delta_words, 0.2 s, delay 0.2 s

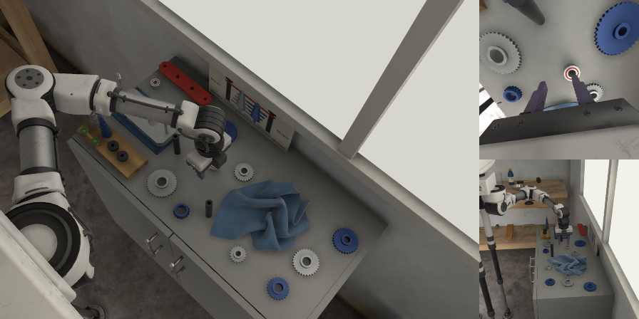R -6 1032 477, 0 100 1, 66 -1 75, 49. Base. Camera 1081, 7 90 44, 100 -7 0

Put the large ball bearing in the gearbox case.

R right 6 away 12
